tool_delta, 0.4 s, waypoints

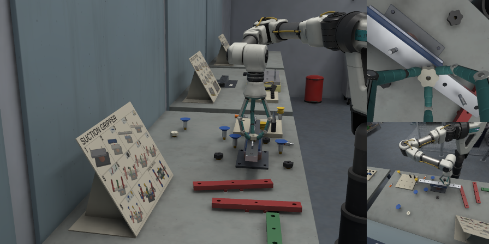R 252 481 1507, 0 100 0, -5 0 -100, 27, tips 0 -19 198, 18 10 198, -17 11 198. Base. Camera 603, 0 27 96, 100 0 0

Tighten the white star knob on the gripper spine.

R499501500500500496504t500497500i502501500m499500500 B500500500
